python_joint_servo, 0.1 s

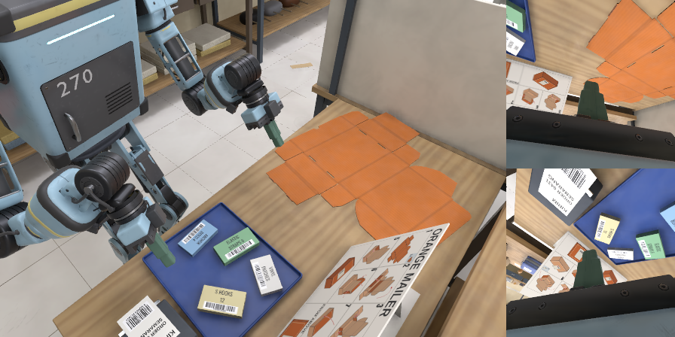R joints 40 20 -23 115 15 -101 -21, 518 -214 968, 55 0 -83, -64 64 -43, 0. L joints 35 6 -12 116 4 -103 13, 517 209 971, 56 -1 -83, 1 100 0, 0. Torso joints 495. Base. Camera 844 -390 1582, -39 57 -73, 82 57 0
right.servo_j([0.693, 0.344, -0.396, 2.012, 0.267, -1.758, -0.373])
right.gripper.move(0.000)
left.servo_j([0.619, 0.100, -0.202, 2.019, 0.066, -1.802, 0.225])
left.gripper.move(0.000)
torso.move(0.495)
base.move(0.000, 0.000, 0.000)

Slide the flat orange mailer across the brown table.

right.servo_j([0.694, 0.343, -0.397, 2.012, 0.265, -1.760, -0.372])
left.servo_j([0.618, 0.101, -0.201, 2.021, 0.068, -1.801, 0.225])
base.move(0.002, 0.018, -0.013)
